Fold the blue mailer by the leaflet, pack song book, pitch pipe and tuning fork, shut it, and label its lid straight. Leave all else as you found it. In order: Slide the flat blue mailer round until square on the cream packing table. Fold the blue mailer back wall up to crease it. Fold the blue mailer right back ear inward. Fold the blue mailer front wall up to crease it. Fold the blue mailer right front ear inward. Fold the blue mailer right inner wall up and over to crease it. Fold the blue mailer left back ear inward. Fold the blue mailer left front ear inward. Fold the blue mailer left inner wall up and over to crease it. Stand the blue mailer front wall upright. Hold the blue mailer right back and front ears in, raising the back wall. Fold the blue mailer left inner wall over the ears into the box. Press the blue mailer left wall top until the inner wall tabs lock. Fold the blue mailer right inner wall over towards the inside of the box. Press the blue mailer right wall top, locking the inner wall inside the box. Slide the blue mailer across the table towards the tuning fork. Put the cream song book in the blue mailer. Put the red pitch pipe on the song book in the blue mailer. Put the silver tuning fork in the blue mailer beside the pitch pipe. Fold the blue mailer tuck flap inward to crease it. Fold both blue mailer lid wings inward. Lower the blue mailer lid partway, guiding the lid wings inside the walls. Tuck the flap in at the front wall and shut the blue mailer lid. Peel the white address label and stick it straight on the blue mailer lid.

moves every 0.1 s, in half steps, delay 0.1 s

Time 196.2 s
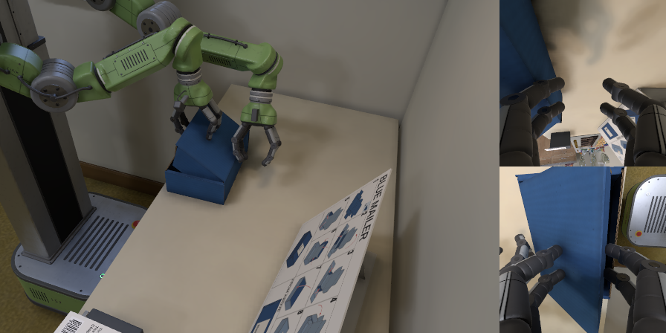C542 R480668467513599497404513526052t518467646i518535646m482535646r482467646e401629452 L519681457496588452595488470048t519533647i518469646m482467646r482533646e450618517

R488516503496502484500t500505499 Li500493500
R475528506493500473500r500507499
R467534508493500471500t500502499i500497499m500496499r500504499 Li500494500
R465532507495500481500t500501500i500499500m500498500r500503500
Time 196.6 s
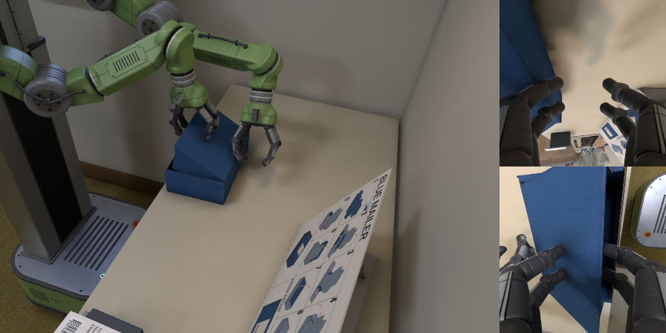C542 R479670468523597494406524526046t518470646i518532646m482532646r482469646e394634451 L519681457496588452595488470050t519533647i518466647m482467646r482533646e450618517

R468526506502500508500t500501500i500501500m500500499r500503500
R473524507509500537500t500501500r500503500 Li500499500
R483524504513502552500t500502500i500498500m500498500r500506499 Li500501500
R486528503513500554500t500504499i500494499m500494499r500509498 Li500503500
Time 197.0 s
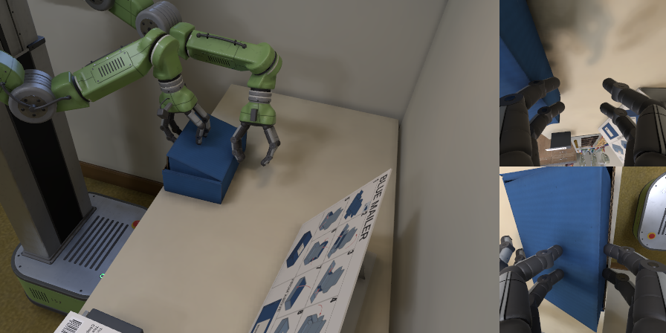C542 R473676470521598495406521526050t518468646i518534647m482534646r482465647e390635450 L518681457496588452595488470054t519533647i518463647m482467646r482533646e450618517

R490522502509500535500t500499500i500500501m500500501r500501500 Li500504500
R492512502503500514500i500501500 L500490500
Rt500497501 L510456500
R494498499i500501500r500497501 L518424506500496502500
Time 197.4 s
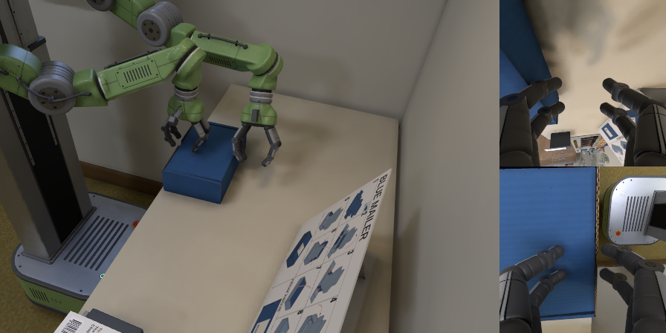C542 R471680470496600501404495527047t518469646i518532647m482532646r482469646e399631451 L519681457496588452595488470051t519533647i518466647m482467646r482533646e450618517

R498478499499500496500 L503428536499478513500
R499454494498502492500 L476454572499460523500
R498446482500516490500 L455472593498450527500
R495454464503534489500r500501500 L449474601496448528500
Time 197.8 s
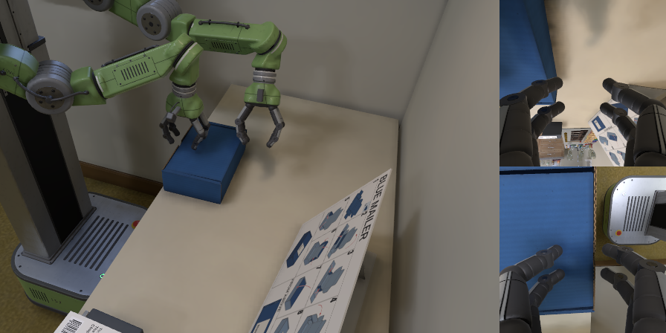C542 R471676470498600501404498528050t518467647i518533647m482532647r482466647e398630451 L519668464496587451599495485050t519533647i518466647m482467646r482533646e448615521

R493468446507548488500 L447478602496450528500
R495478435507554488500 L448480599499450529500
R497484431508558490500 L450482599499450529500
R497484431508558490500 L452482598497450530500
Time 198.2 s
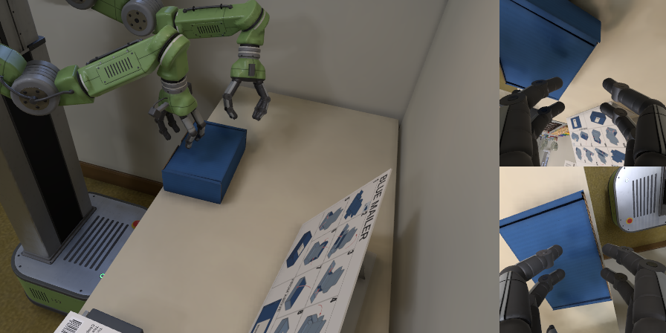C542 R470668460507600504417504555050t518467647i518533647m482532647r482467647e392629447 L510663486499586449597514521050t519533647i518467647m482467646r482533646e435618532

R498482433508558490500 L450480599497450530500
R496482433508558490500 L453480594498452527500e452494524
R496482433509558487500 L468488561500470516500
R494484434507558488500 L485496522500488508500
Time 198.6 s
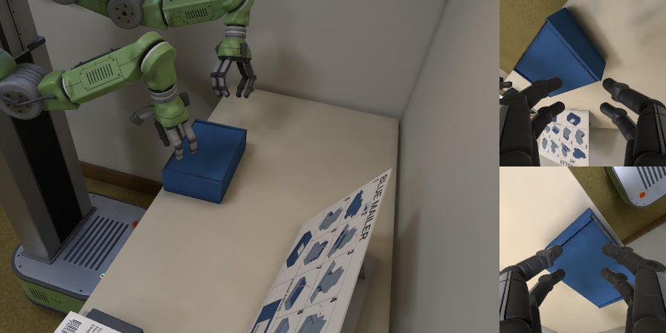C542 R470665446516599505447504585050t518467647i518533647m482532647r482467647e387629444 L501659506501585447579532553050t519533647i518467647m482467646r482533646e423616539

R496484433508558490500 L496500501
R499484436508554490500
R499490461504534493500
R497496486
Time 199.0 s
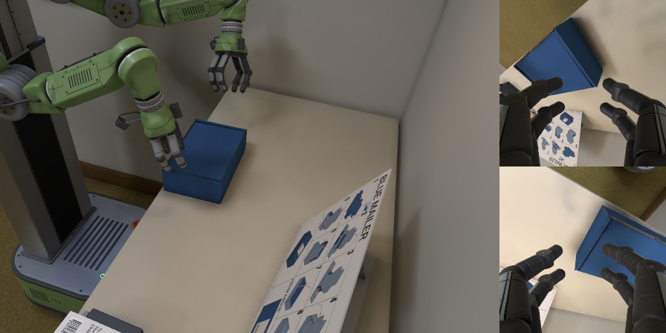C542 R469662432526597503486501599050t518467647i518533647m482532647r482467647e382629442 L499659509501585447575534557050t519533647i518467647m482467646r482533646e422616539

hold
hold
R498498500500500500500
hold
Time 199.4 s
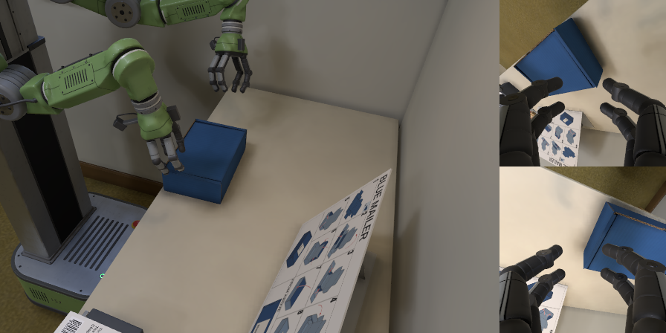C542 R469661430527596501492501600050t518467647i518533647m482532647r482467647e381629442 L499659509501585447575534557050t519533647i518467647m482467646r482533646e422616539

B496497500
B487491500
B474482500
B462473500
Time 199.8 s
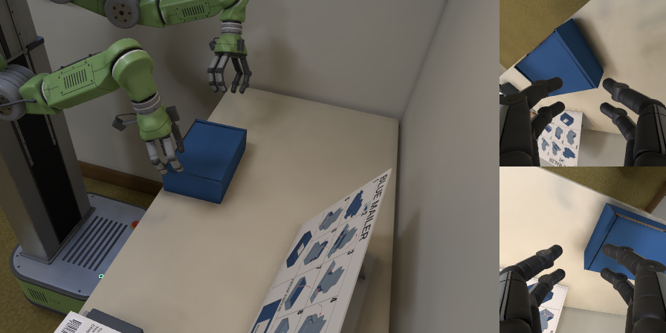C542 R468661430527596501492501600050t518467647i518533647m482532647r482467647e379629442 L498659508500585447575535557050t519533647i518467647m482467646r482533646e420616538

B455468500
B455468500
B460472500
B470479500
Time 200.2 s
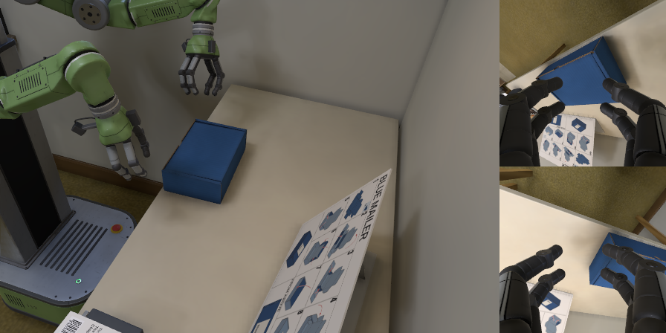C542 R446661423528596501492501600050t518467647i518533647m482532647r482467647e359629435 L476658501501585448575534557050t519533647i518467647m482467646r482533646e399616532

B484489500
hold
hold
hold
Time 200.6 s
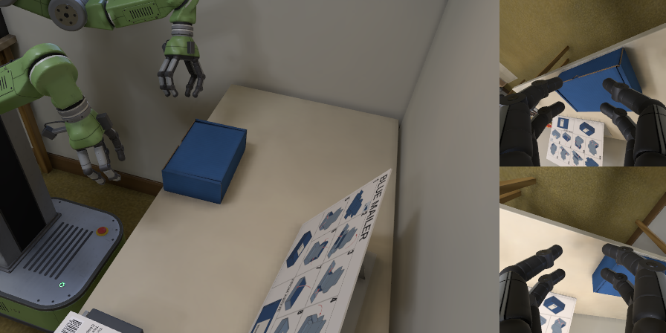C542 R436661420528596502492501600050t518467647i518533647m482532647r482467647e350629432 L466658498501585448575534557050t519533647i518467647m482467646r482533646e391616529

hold
hold
hold
hold
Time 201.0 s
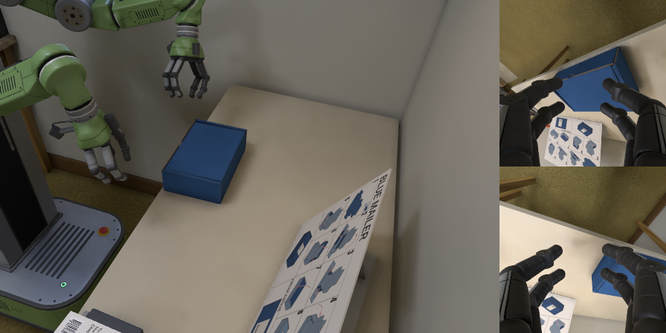C542 R438661420527596501492501600050t518467647i518533647m482532647r482467647e350629432 L468659499500585447575535557050t519533647i518467647m482467646r482533646e391616529

hold
hold
hold
R488500460512526491500 L525504519500484510500t500496500i500504500m500503500r500497500
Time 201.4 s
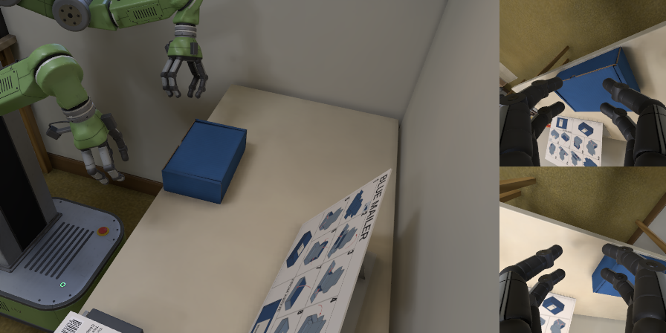C542 R438661420527596501492501600050t518467647i518533647m482532647r482467647e350629432 L468659498501585448575534557050t519533647i518467647m482467646r482533646e391616529

R476500417523552484500 L554510534501466522500t500491500i500509500m500509500r500491500
R470502396528566481500 L570512543500458527500t500488500i500512500m500512500r500488500
R474502395530566480500 L570516543500458527500t500488500i500512500m500512500r500488500
R475502397530566480500 L571516545503456528500t500494500i500505500m500506500r500494500
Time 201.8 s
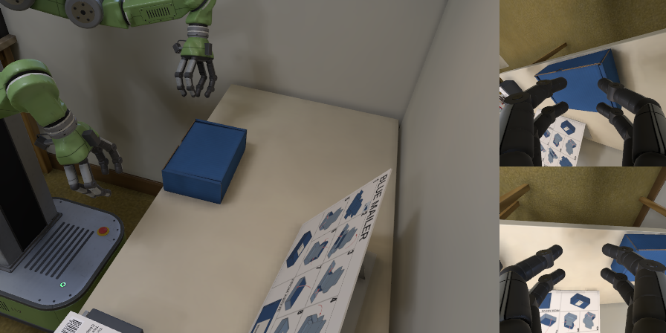C542 R435661410535594504515490598050t518467647i518533647m482532647r482467647e345630432 L475660503499585448562541567038t519526647i518472647m482473646r482528647e401613531

R473502399528566481500 L566514542502458526500t500496500i500506500m500505500r500495500
R473502399526566481500 L542506529502472516500t500497499i500505499m500504499r500496499
R473502399528566481500 Lt500490496i500514495m500513495r500487495
R473502399528566479500 L498498500t500499500i500502500m500501500r500499500
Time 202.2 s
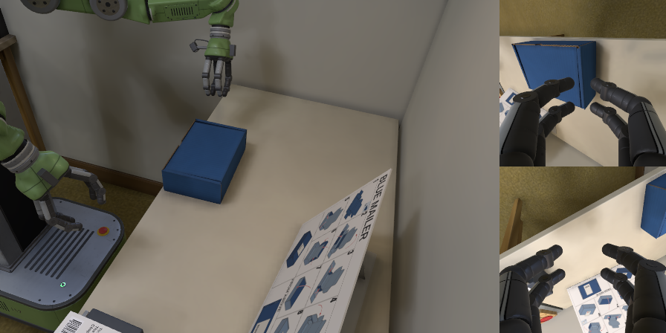C542 R429662386552586503558463572050t518467647i518533647m482532647r482467647e341631432 L490664511498585448530550581018t519517647i518482647m482482646r482518646e414609534

R473502399528566481500 Lt500495499i500507498m500507498r500493498
R473502399528566481500 Lt500505502i500495502m500495503r500504503
R476502401528566481500
R478504402526566481500
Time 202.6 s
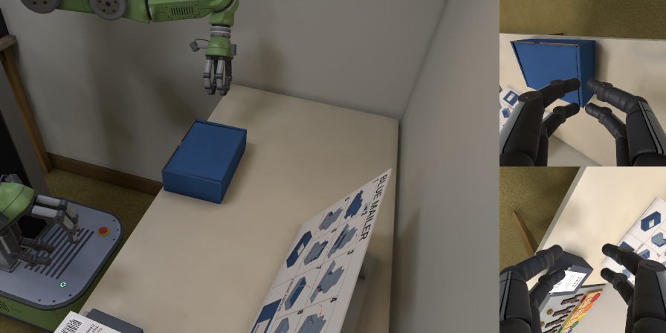C542 R424662365563577493575441529050t518467647i518533647m482532647r482467647e342632430 L490664511498586448529550582007t519512645i518489645m482489645r482511645e414609534

R479508406526564479500
R484526419520552471500 Lr500501500
R493552438511538462500
R504578464496522451500
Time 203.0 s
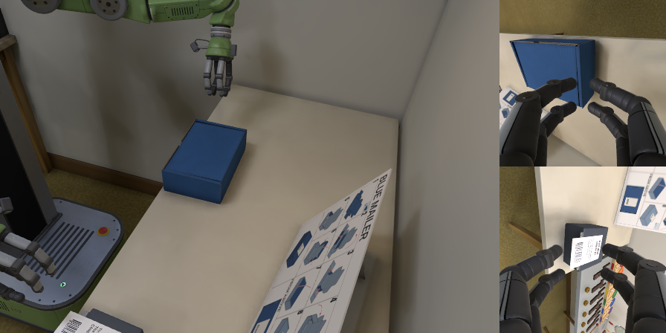C542 R420663347568571480570430489050t518467647i518533647m482532647r482467647e343633427 L490664511498586449529550582016t519516647i518484646m482484647r482515647e414609534

R509590485485508448500
R503566497485504465500
R500526500
hold
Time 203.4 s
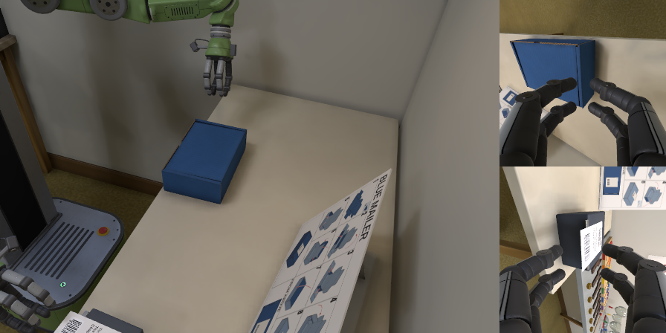C542 R421679339584543468540410484050t518467647i518533647m482533647r482467647e341640430 L490664511498586449529550582016t519516647i518484646m482484647r482516647e414609534

hold
hold
hold
hold
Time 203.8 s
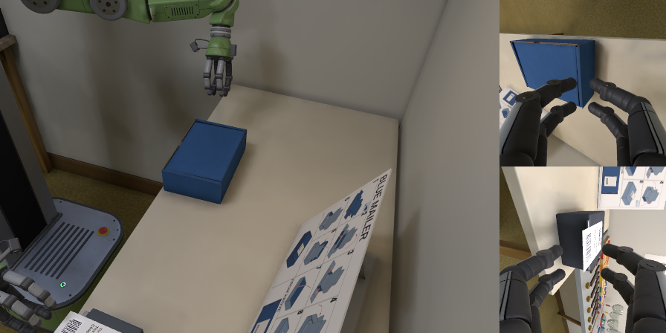C542 R421680340585542467539409485050t518467647i518533647m482533647r482467647e341640431 L490664511498586449529550582016t519516647i518484646m482484647r482516647e414609534

R500498502
hold
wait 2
R515512494t500505500i500495500m500495500r500505500
R532522488
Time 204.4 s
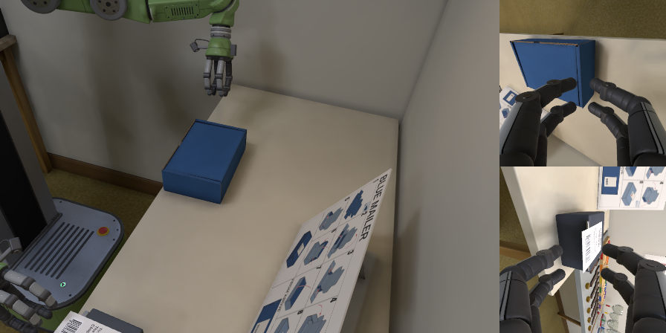C542 R421679340585542467539409485050t518467647i518533647m482533647r482467647e341640431 L490664511498586449529550582016t519516647i518484646m482484647r482516647e414609534

R536520487t500505500i500495500m500495500r500506500
R528508489t500505500i500495500m500495500r500506500
R525502492t500505500i500495500m500495500r500506500
R521498493t500505500i500495500m500495500r500506500
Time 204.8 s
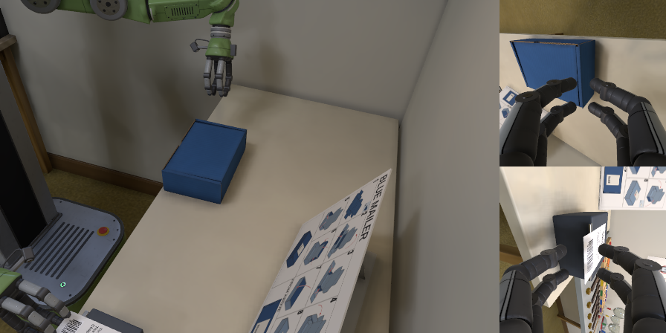C542 R428683337585542467539409485038t518473647i518527647m482527647r482473647e343640426 L490664511498586449529550582016t519516647i518484646m482484647r482516647e414609534

R513498495t500505500i500495500m500495500r500506500
R504498499t500505500i500495500m500495500r500506500
Rt500505500i500495500m500495500r500506500
Rt500505500i500495500m500495500r500506500
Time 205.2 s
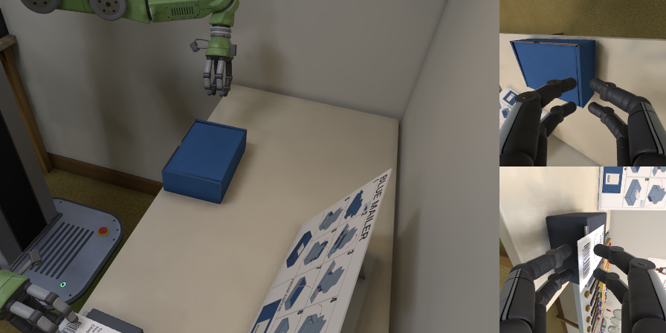C542 R431683336585542467539409485027t518479647i518522647m482522647r482480647e344640424 L490664511498586449529550582016t519516647i518484646m482484647r482516647e414609534

Rt500505500i500495500m500495500r500506500
Rt500505500i500495500m500495500r500506500
Rt500505500i500495500m500495500r500506500
Rt500505500i500494500m500495500r500506500
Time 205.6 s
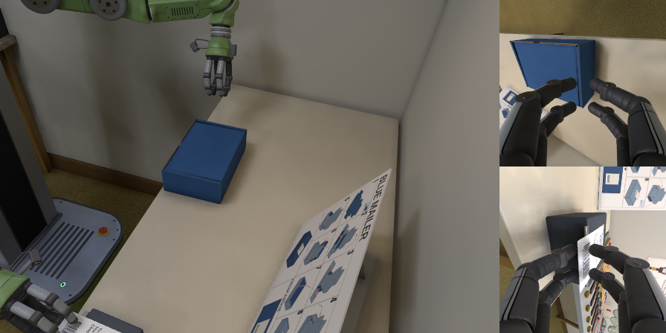C542 R431683336585542467539409485013t518486647i518515647m482515647r482487647e344640424 L490664511498586449529550582016t519516647i518484646m482484647r482516647e414609534

Rt500505500i500494500m500494500r500506500
Rt500505500i500494500m500494500r500505500
Rt500505500i500494500m500494500
Rt500502499i500496498m500496498r500505498
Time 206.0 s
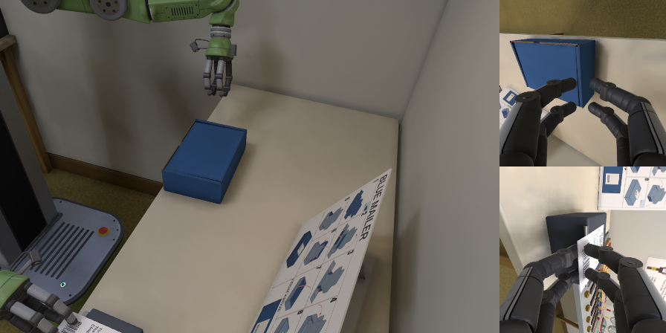C542 R431683336585542467539409485001t518493647i518510647m482510647r482493648e344640424 L490664511498586449529550582016t519516647i518484646m482484647r482516647e414609534

Rt500506496i500490494m500490494r500511494
R500498500t500510494i500484491m500484491r500517490
R498484500t500510495i500483492m500483492r500517491
R496468501
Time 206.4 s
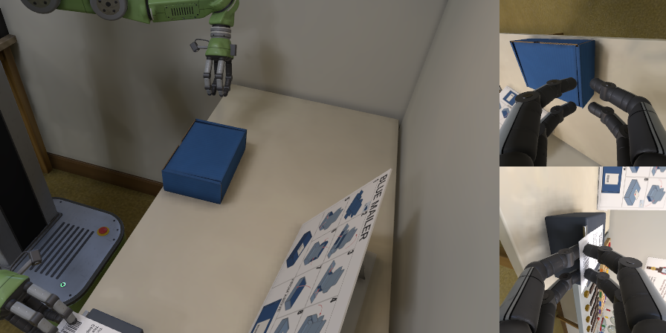C542 R431683336585542467539409485000t518495646i518508646m482508646r482495646e344640424 L490664511498586449529550582016t519516647i518484646m482484647r482516647e414609534

R496448501501500504500
R499432504501500506500m500484492
R517426520502498508500
R539436542504498507500
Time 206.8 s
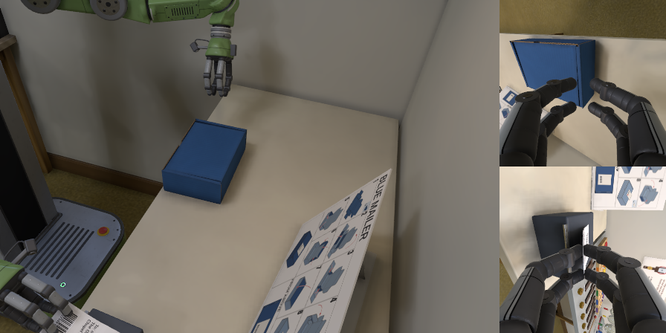C542 R431673336584544467541410484000t518495645i518507646m482508646r482496646e344638425 L490664511498586449529550582016t519516647i518484646m482484647r482516647e414609534

R565456564503496503500
R580476581500494502500
R586486590500494502500
R586484590500494500500
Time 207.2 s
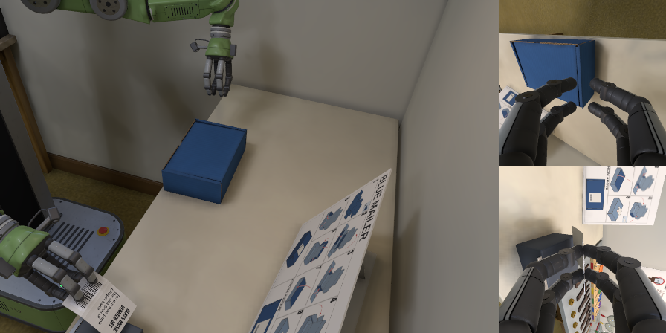C542 R444664348583548470545412484000t518495645i518507646m482508646r482496646e344636427 L490664511498586449529550582016t519516647i518484646m482484647r482516647e414609534

R583484589500494500500
R583488589
R585486588500494500500
R584486591502494501500
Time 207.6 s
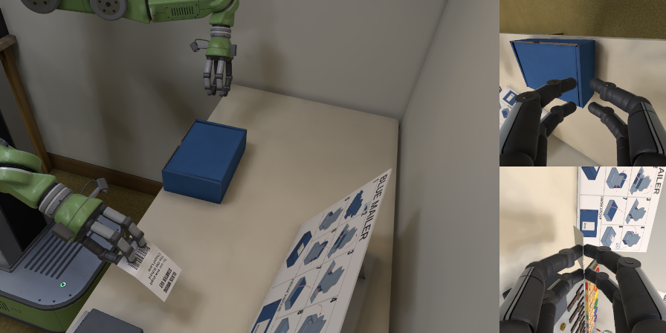C542 R462661366583549472546413485000t518495645i518507646m482508646r482496646e347635428 L490664511498586449529550582016t519516647i518484646m482484647r482516647e414609534

R582486591502494501500
R577488595500494502500 L501498494
R560490603 L510496456495506497500
R538494612500496500500 L521492417491512496500
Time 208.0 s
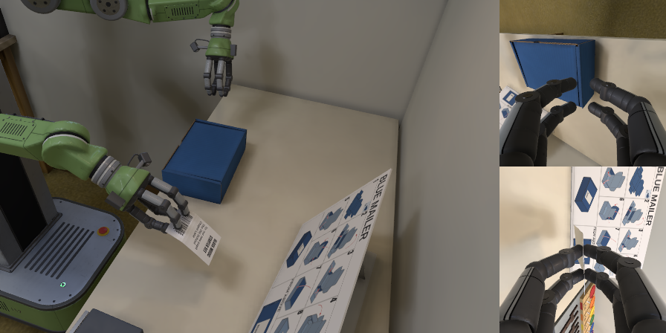C542 R480659385583550476548413486000t518495645i518507646m482508646r482496646e356633428 L490664511498586449529550582016t519516647i518484646m482484647r482516647e414609534

R513500620 L528488394489514497500
R495504623 L529486390489514497500
R487504623 L527486391488514495500
R485504623 L527486392486514495500
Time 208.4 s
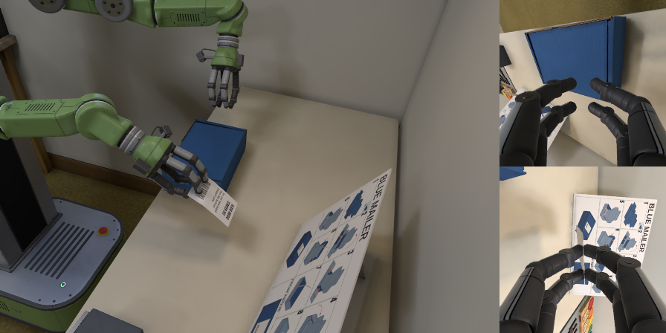C542 R486659409583550477548413487000t518495645i518507646m482508646r482496646e356633432 L495662491495582443538555575016t519516647i518484646m482484647r482516647e421607528

R483506624 L529486392486514495500
R485506623t500508496r500514493 L528488396488512495500
R487504623 L516492432493508496500
R485502625
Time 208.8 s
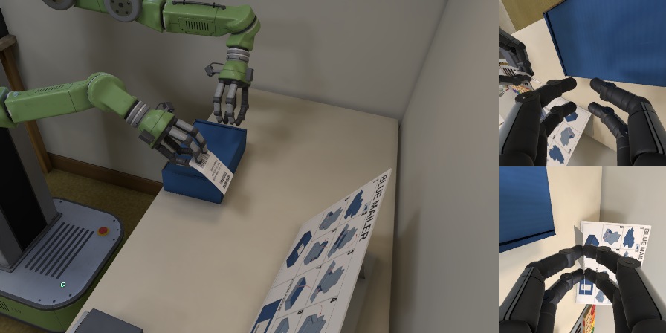C542 R483660435584550477548413488000t518495645i518507646m482507646r482496646e355633437 L501660469491577437546560566016t519516647i518484646m482484647r482516647e430603519

R483504626
R483502617
R489502573
R496502526
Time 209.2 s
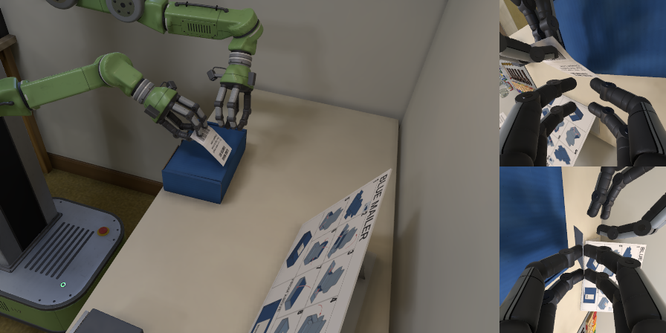C542 R481661461584550477548413487000t518495645i518507646m482507646r482496646e358633443 L502659466491576436548560564016t519516647i518484646m482484647r482516647e431602518

hold
R499498496
hold
hold
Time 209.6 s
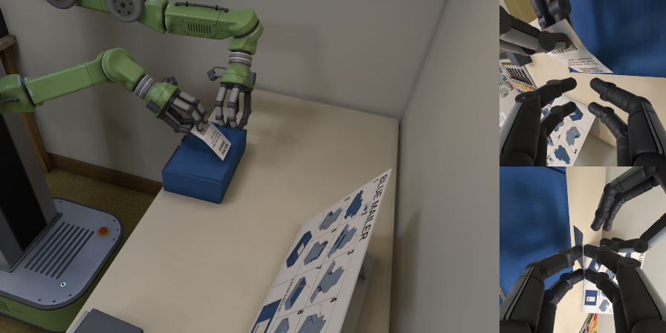C542 R481661464584550477548413487000t518495645i518507646m482507646r482496646e359633444 L502659466491576436548560564016t519516647i518484646m482484647r482516647e431602518

R496496499
hold
R497498497 L498498499
hold
